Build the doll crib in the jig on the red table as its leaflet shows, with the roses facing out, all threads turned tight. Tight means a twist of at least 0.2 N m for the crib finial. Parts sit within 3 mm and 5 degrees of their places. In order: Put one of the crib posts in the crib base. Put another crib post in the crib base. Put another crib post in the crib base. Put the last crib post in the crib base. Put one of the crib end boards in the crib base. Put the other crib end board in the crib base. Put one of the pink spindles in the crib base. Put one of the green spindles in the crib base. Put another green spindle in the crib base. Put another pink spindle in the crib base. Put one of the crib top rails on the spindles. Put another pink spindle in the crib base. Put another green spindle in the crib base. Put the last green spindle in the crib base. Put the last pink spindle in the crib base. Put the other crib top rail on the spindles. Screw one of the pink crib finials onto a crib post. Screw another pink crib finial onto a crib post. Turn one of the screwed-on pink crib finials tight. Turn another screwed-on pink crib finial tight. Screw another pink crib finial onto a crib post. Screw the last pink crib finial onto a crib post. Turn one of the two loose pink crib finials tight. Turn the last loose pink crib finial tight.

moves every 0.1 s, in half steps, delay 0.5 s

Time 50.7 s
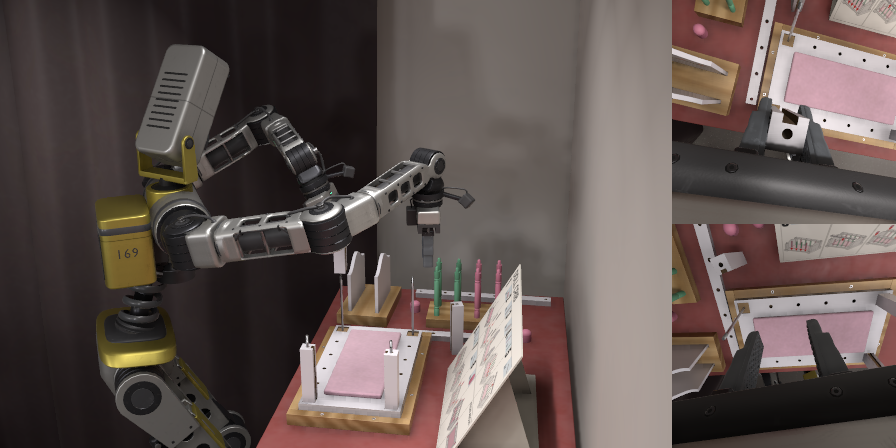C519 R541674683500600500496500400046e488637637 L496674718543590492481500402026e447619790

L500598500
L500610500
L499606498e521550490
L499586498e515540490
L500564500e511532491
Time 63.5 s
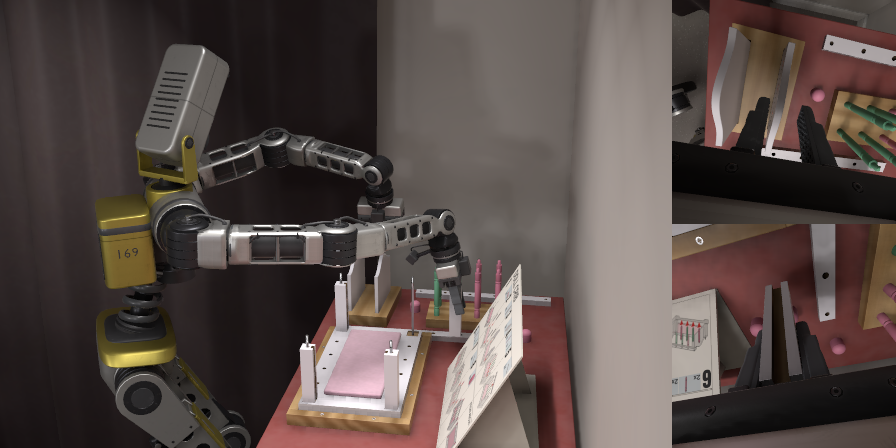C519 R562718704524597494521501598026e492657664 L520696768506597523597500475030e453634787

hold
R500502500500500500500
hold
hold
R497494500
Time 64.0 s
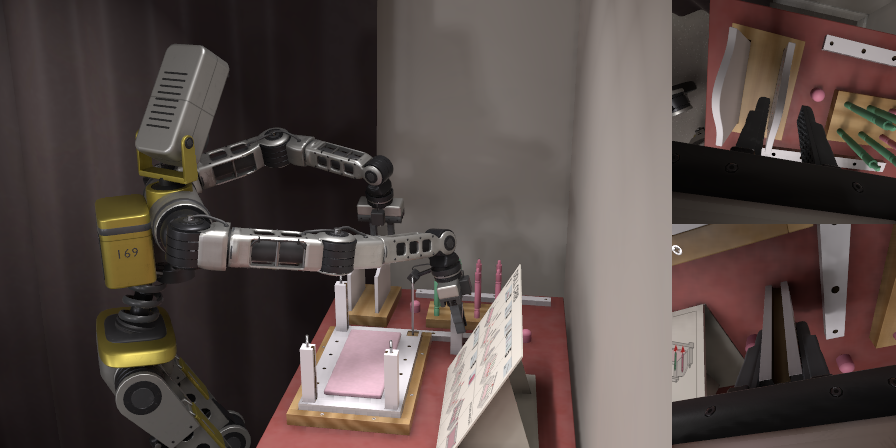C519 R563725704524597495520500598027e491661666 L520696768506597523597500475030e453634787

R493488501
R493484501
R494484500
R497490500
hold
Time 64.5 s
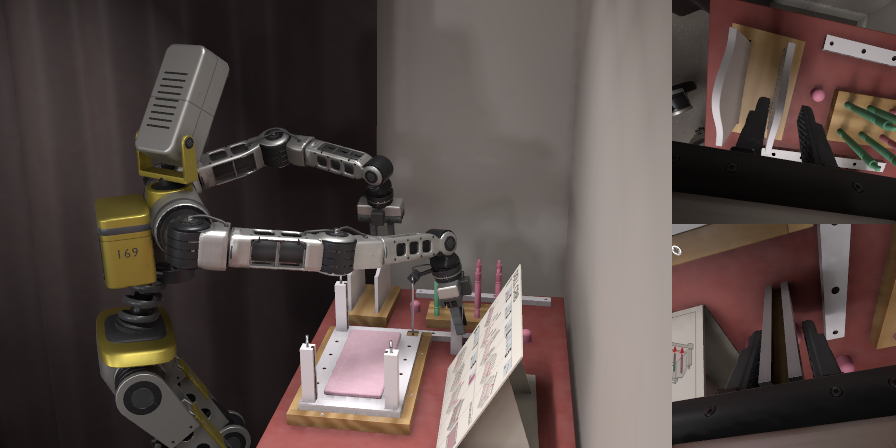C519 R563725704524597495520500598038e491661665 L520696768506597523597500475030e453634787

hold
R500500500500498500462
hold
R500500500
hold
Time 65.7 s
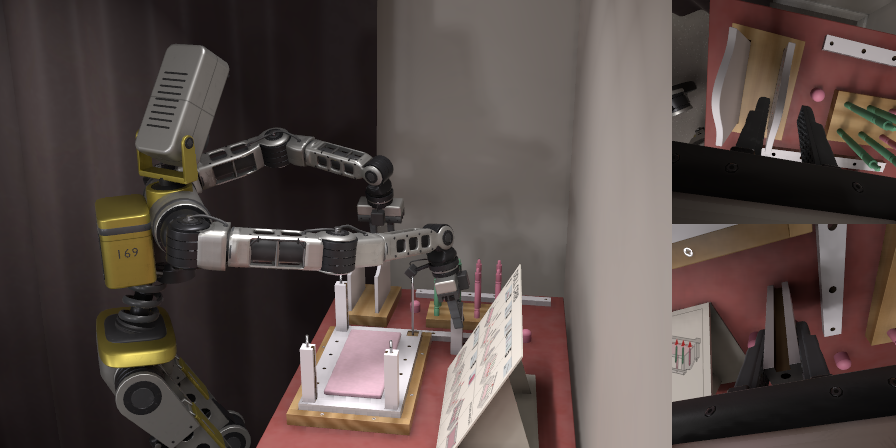C519 R561722704524597495520500598026e492659663 L520696768506597523597500475030e453634787

R471402506
R459406511
R448410512
R441416513
R435424516
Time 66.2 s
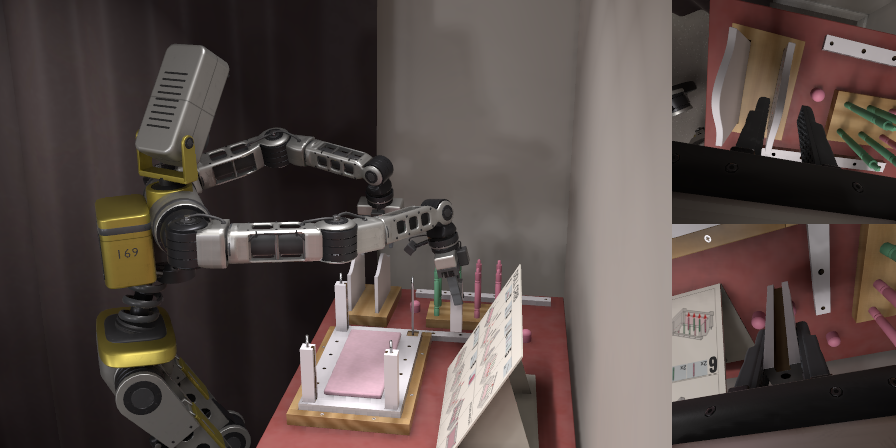C519 R560702704524597495520500598026e492648659 L520696768506597523597500475030e453634787

R432434515
R442464515
R459496511
R480516507
R494520502
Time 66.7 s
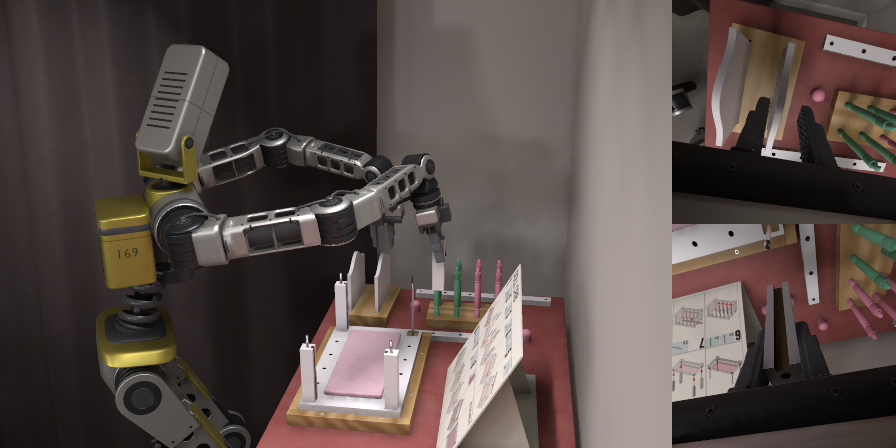C519 R547678707523597495520500598026e491637653 L520696768506597523597500475030e453634787

R500514500
hold
hold
hold
R500504500
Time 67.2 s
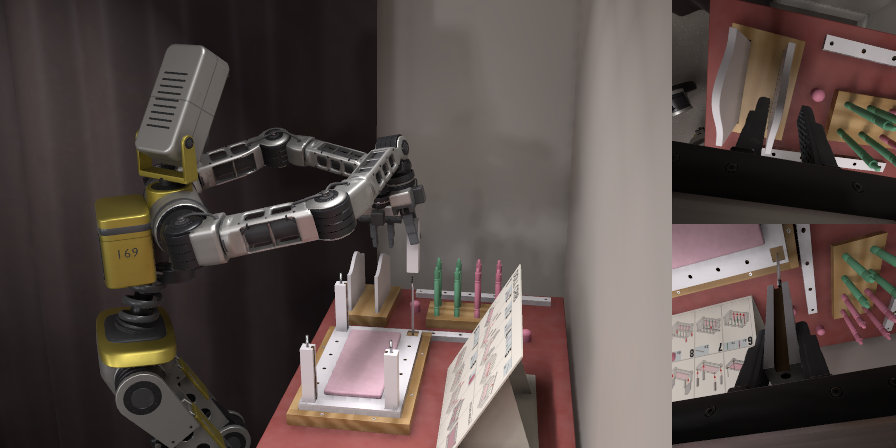C519 R536673710523597495520500598026e491636650 L520696768506597523597500475030e453634787

R500508500
R500514500
R500520500
R500540500
R500562500
R500584500
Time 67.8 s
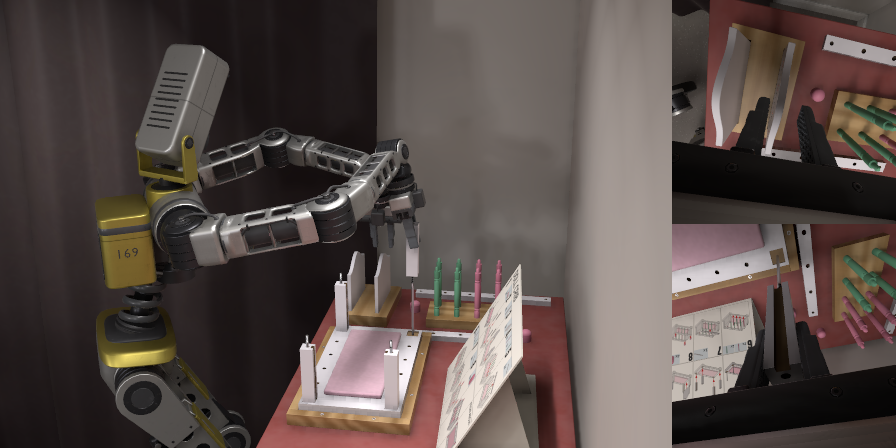C519 R536675710523597495520500598026e491636650 L520696768506597523597500475030e453634787

R500596500
R500602500
R500598500
R500576500
R500552500e499518498
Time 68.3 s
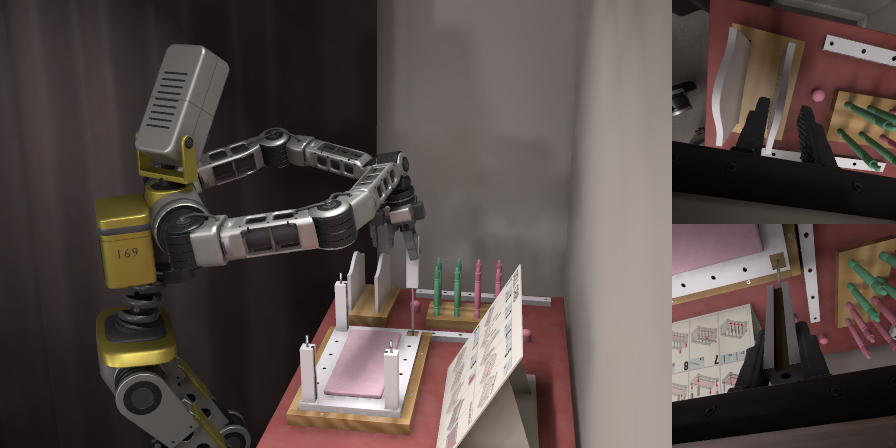C519 R536686710523597495520500598026e492643649 L520696768506597523597500475030e453634787

R500532500e499510498
R500520500e499508498
R500510500e500500500
Re500496500
R500502500
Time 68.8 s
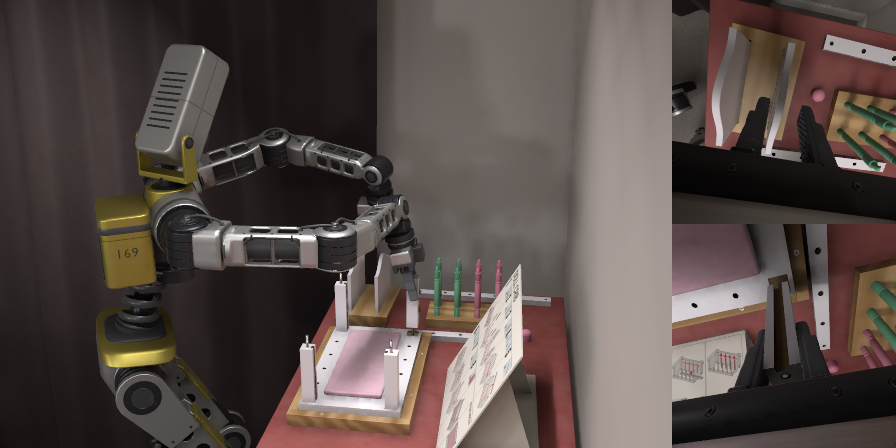C519 R536709710523597495520500598026e492653648 L520696768506597523597500475030e453634787

hold
R500502500500500500512 L500504500
L498514501
L497528503
L498548501
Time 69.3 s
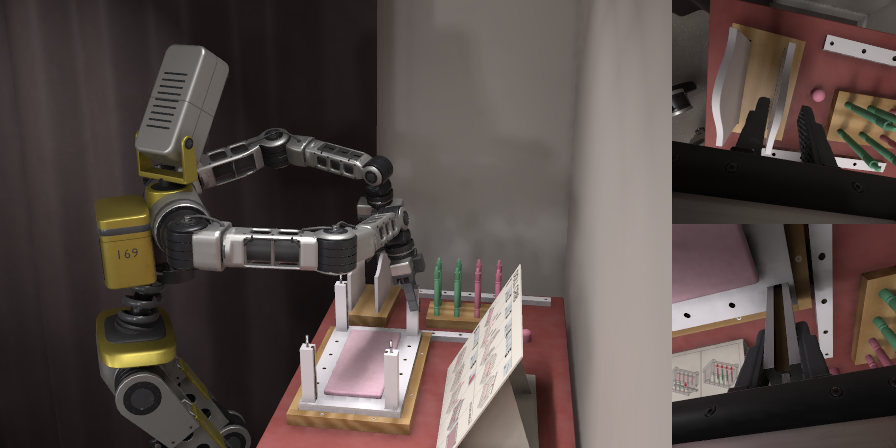C519 R536713710523597495520500598026e492653648 L520696768506597523597500475030e453634787

R500498500 L500566500
R500486500 L500576500
R500468500 L500574500e506534495
R500438500 L499558498
R502416496 L499536498
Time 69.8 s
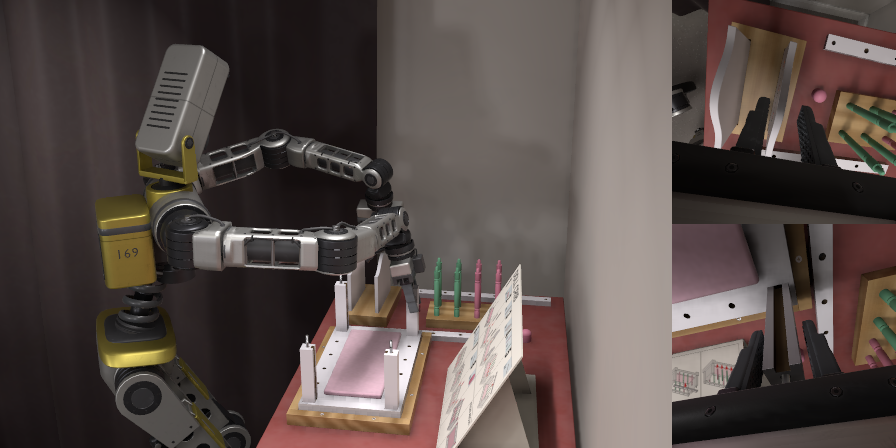C519 R536713710523597495520500598038e492653648 L520700768506597523597500475030e454637788

R505406481501500502500 L500518500
R509410464501500504500 L500506500500500500470
R512422443502500509500
R516434426502500512500
R520446415502500514500
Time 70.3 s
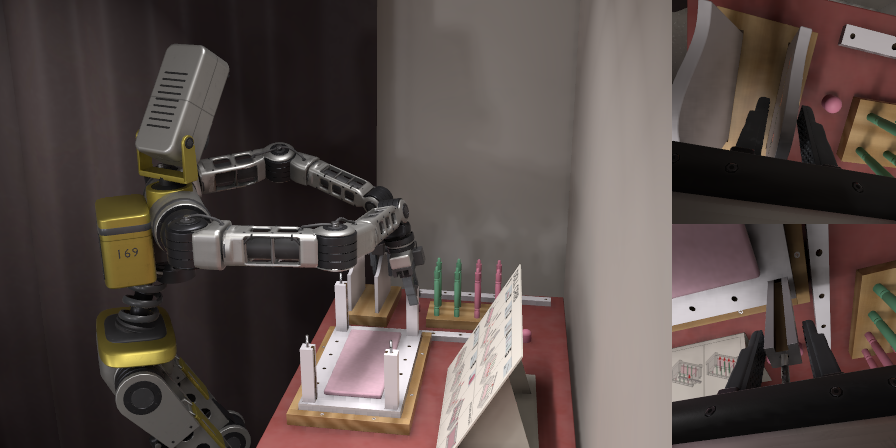C519 R536704710523597495520500598038e492648647 L520717768505597523597500475030e455645787

R521456412502500514500
R519464408503500513500
R520468405503500513500 L500496500
R521474407502500514500 L500482500
R520480415502500514500 L502466499500502500500
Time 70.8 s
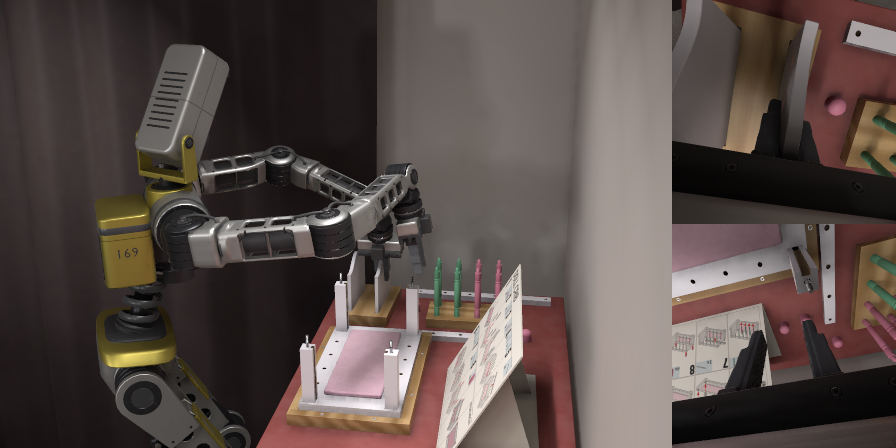C519 R539683696517599497520500598038e489640638 L519719768505597523597500475009e455645787

R514488436502500509500 L500448487498510501500
R509492458501500504500 L498436476497520503500
R505496481 L496434464497528503500
L497442459497534503500e496466493
R500500500 L496450454497536503500e497468490
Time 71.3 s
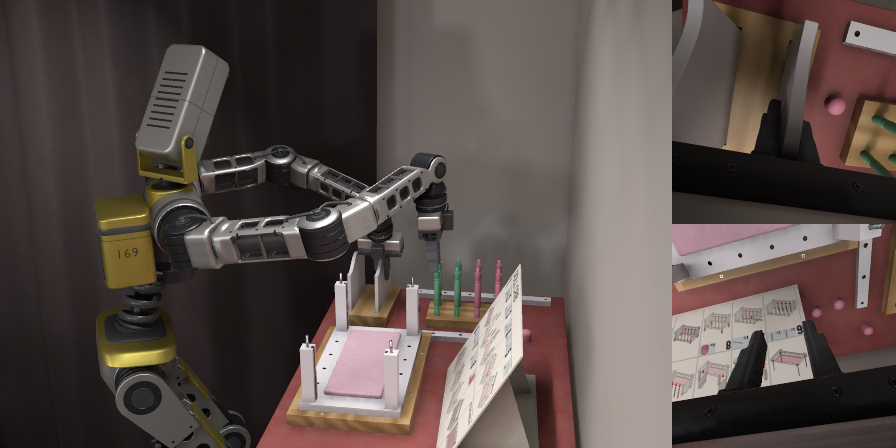C519 R545674671503600499519500598038e487638631 L520716768506597523597500475009e455644787

L496452454497536503500
L497454456497536503500
L497456456496536501500
L495458457496536501500
L494458455498536501500
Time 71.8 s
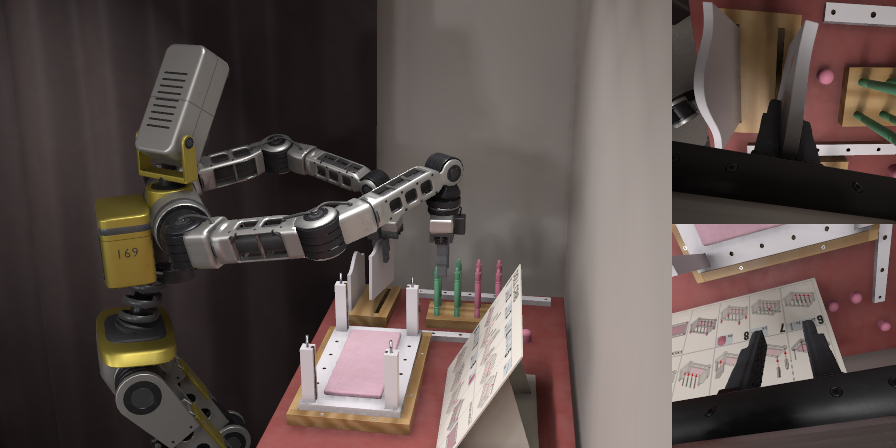C519 R547672664500600500519500598038e486637630 L519701760509598519589501454009e454635786

L497458456500536500500
L497458456499536498500
L495462457497536500500
L497462456499538498500e497478481
L497462456499536498500
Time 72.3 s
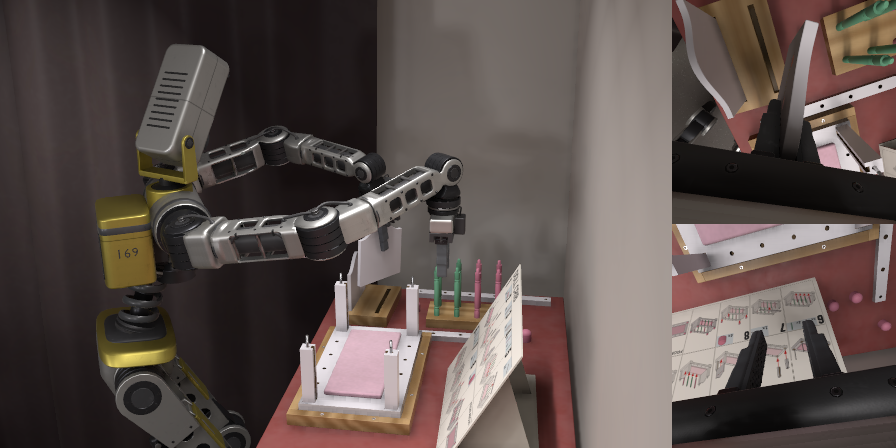C519 R547672664500600500519500598038e486637630 L518689748512599512568500427009e454630784

L496464454499536498500
L497466456500536497500
L497466456499536496500
L497468456499536496500
L495472457500536494500
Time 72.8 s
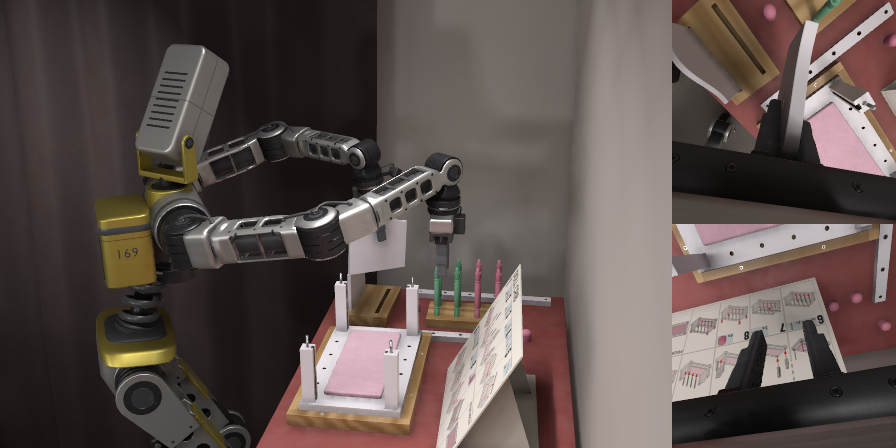C519 R547672664500600500519500598038e486637630 L517678736517598506539499408009e453626779

L496478454502536496500
L497484456502534496500
L497502466502528496500
L498520476499520496500
R500500500 L498528488499512498500
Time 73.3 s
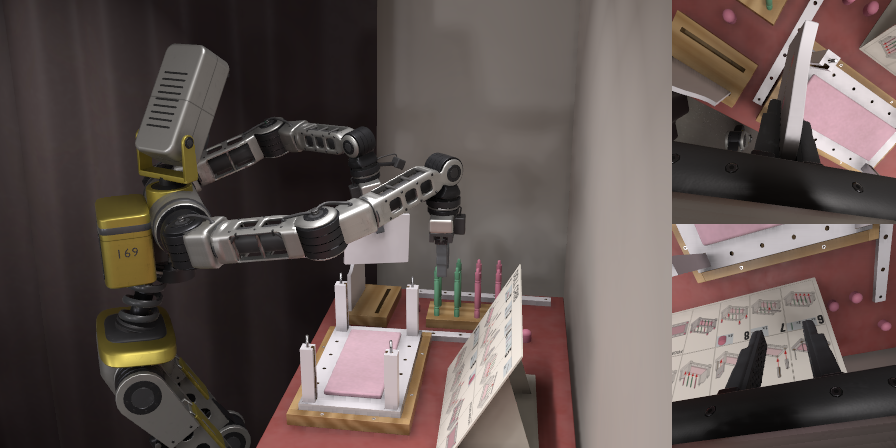C519 R547672664500600500519500598038e486637630 L516670724520598499507498400009e454623774

L499524496
L500514500
Le499494498
hold
hold
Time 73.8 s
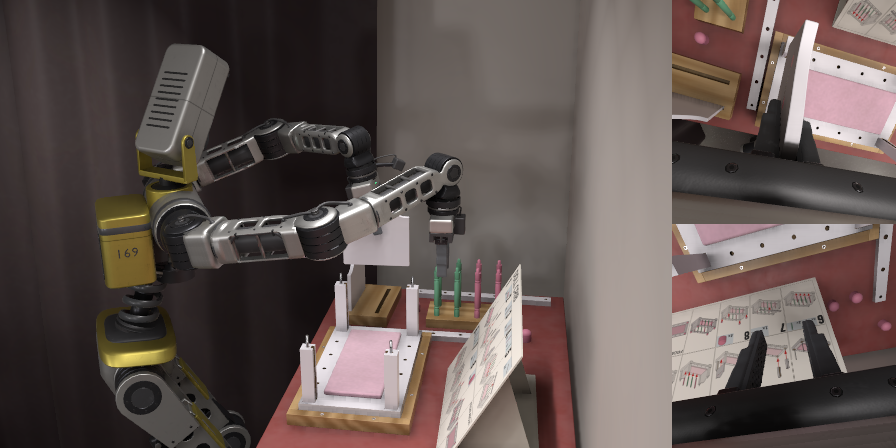C519 R547672664500600500519500598038e486637630 L516670714523597494481499402009e455625771

L497502500
L497504500
L498510501
L500516500
L500528500
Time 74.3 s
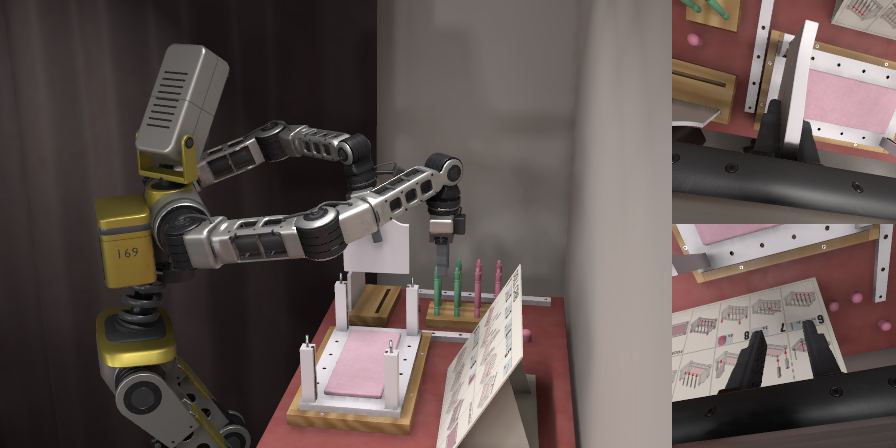C519 R547672664500600500519500598038e486637630 L516673714523597494480499402009e455625771

L499538498
L500536500
L500530500
L500546500
L500570500
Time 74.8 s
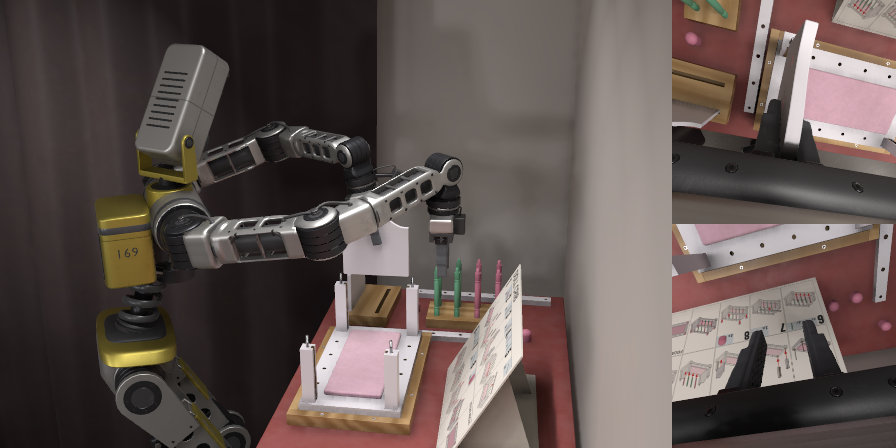C519 R547672664500600500519500598038e486637630 L515675714523597494480499402009e455627772

L500592500e508538504
L500600500e509540498
L499586498
L499562498
L500538500
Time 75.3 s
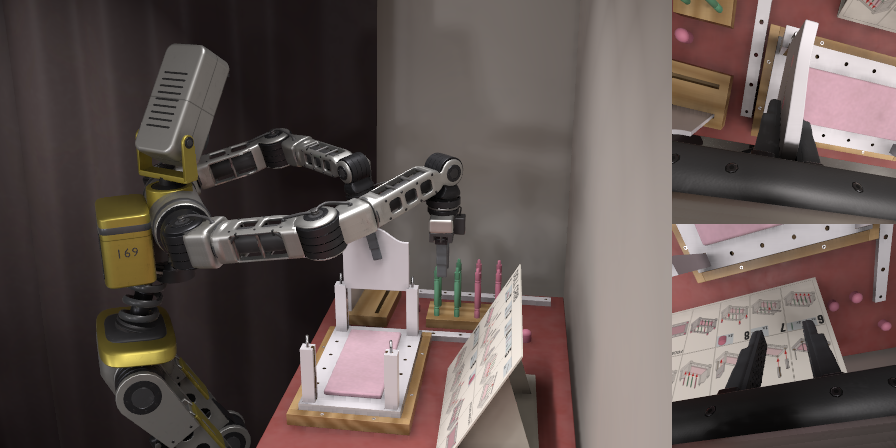C519 R547672664500600500519500598038e486637630 L515687714523597494480499402009e457634773

L500524500
L500510500
hold
hold
L500502500500500500512
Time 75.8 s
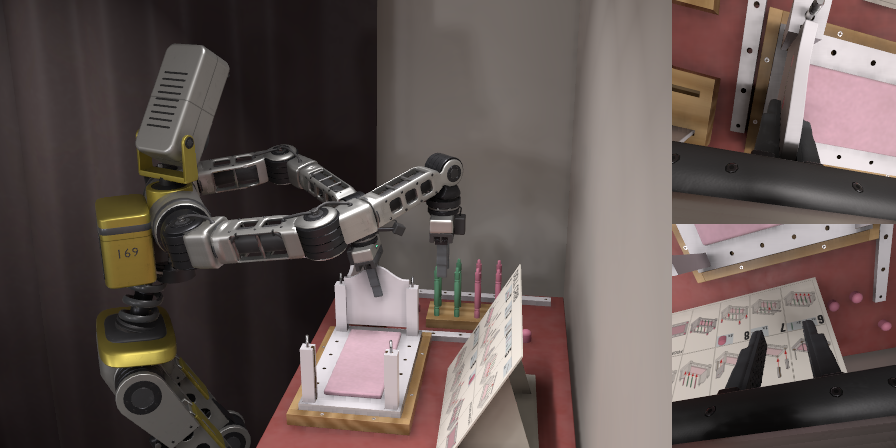C519 R547672664500600500519500598038e486637630 L515709714523597494480499402009e458643773

hold
hold
hold
hold
hold
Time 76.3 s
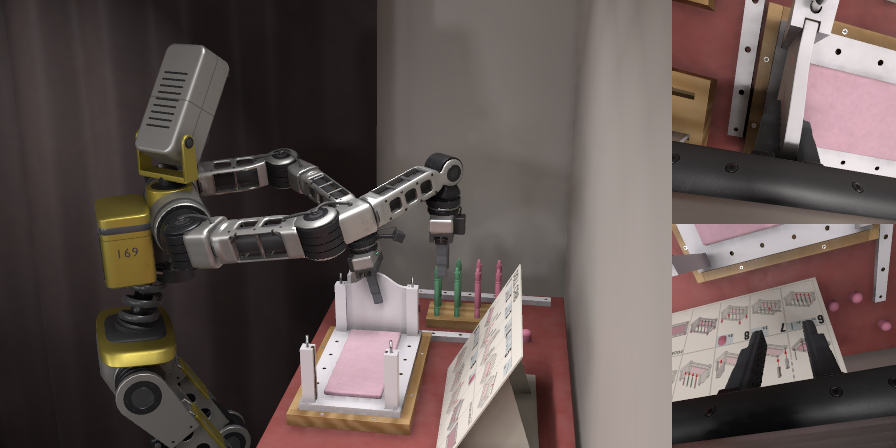C519 R547672664500600500519500598038e486637630 L515711714523597494480499402011e458644773

R498502507500498500500 L500490500
R491504521501492502500 L500472500
R482508544503484500492 L500444500
R473514567504474499500 L500414500
R467518585506466498500 L488400510e489444515
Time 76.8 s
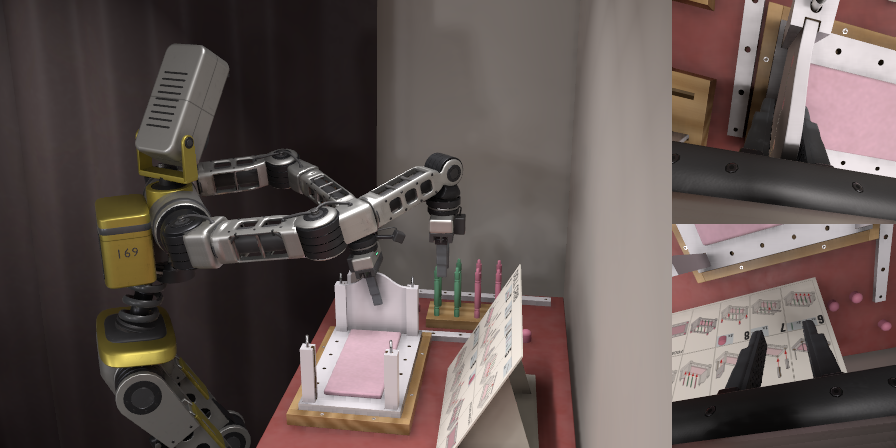C519 R547672664500600500519500598038e486637630 L515711714523597494480499402021e458644772

R462520595506462498500 L468402527501500504500e481438534
R460520596506460498500 L448414544501500507500
R460522596506460498500 L434428558502500509500
R462520597506462495500 L425440566503500510500
R462520597506462495500 L419448568503500513500
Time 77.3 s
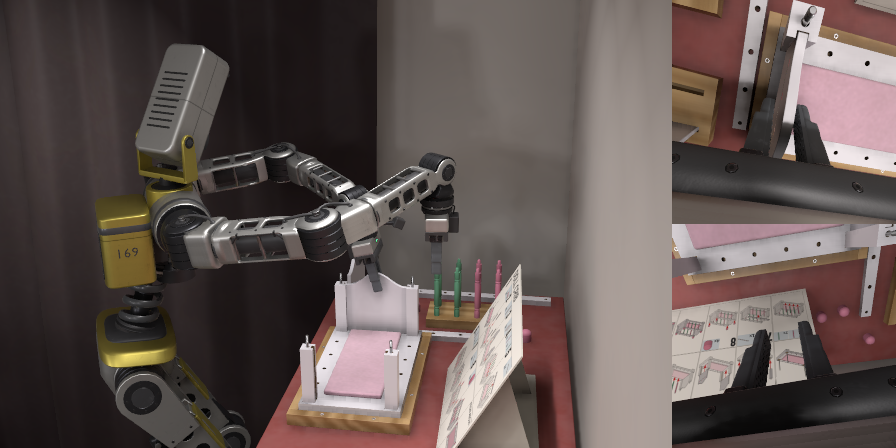C519 R542675675500600502505498600030e487639632 L515697714523597494480499402021e457635774

R460520596506462495500 L417452569503500513500e454468570
R462520595506462495500 L416454571503500513500
R462520595506462495500 L416454571503500513500
R460520596506462495500 L417458572503498513500
R460520596505462493500 L417460572503498513500
